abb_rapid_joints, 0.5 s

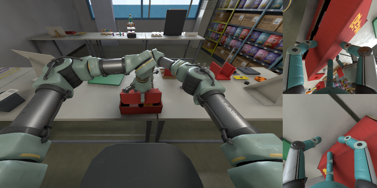R joints 91 5 -91 43 -110 94 3, 667 -15 68, 8 22 -97, -99 -10 -10, 52, tips 0 -34 147, 30 17 147, -29 17 147. L joints 96 13 -85 103 -144 117 112, 519 -3 139, 36 2 -93, 42 89 18, 68, tips 0 40 146, 40 -23 146, -35 -19 146. Torso joints 248. Base. Head 0 42. Camera 109 0 510, 73 0 -68, 0 -100 0
T_ROB_R: MoveAbsJ [91.0,4.6,-90.8,42.9,-110.0,94.0,2.9], vmax, fine, tool0;
T_ROB_R: g_MoveTo 51.8;
T_ROB_R: Set_thumb [0.0,-34.1,147.1];
T_ROB_R: Set_index [29.6,16.9,146.9];
T_ROB_R: Set_middle [-29.2,16.5,146.7];
T_ROB_L: MoveAbsJ [96.3,13.1,-85.4,103.1,-143.7,117.1,112.1], vmax, fine, tool0;
T_ROB_L: g_MoveTo 67.7;
T_ROB_L: Set_thumb [0.0,39.8,146.3];
T_ROB_L: Set_index [39.9,-22.8,146.5];
T_ROB_L: Set_middle [-35.1,-18.7,145.9];
Set_torso [248.4];
Set_base [0.0,0.0,0.0];
Set_head [0.0,42.5];

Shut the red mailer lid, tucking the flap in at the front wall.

T_ROB_R: MoveAbsJ [90.9,4.9,-90.8,43.7,-110.2,93.8,3.4], vmax, fine, tool0;
T_ROB_R: g_MoveTo 52.9;
T_ROB_R: Set_thumb [0.0,-34.2,147.0];
T_ROB_R: Set_index [29.8,16.5,146.9];
T_ROB_R: Set_middle [-29.2,19.4,146.7];
T_ROB_L: MoveAbsJ [96.0,13.2,-85.6,103.9,-144.3,116.9,112.7], vmax, fine, tool0;
T_ROB_L: g_MoveTo 47.6;
T_ROB_L: Set_thumb [0.0,33.2,145.3];
T_ROB_L: Set_index [30.2,-17.4,145.5];
T_ROB_L: Set_middle [-26.5,-15.5,144.7];
Set_base [0.0,-0.1,0.0];
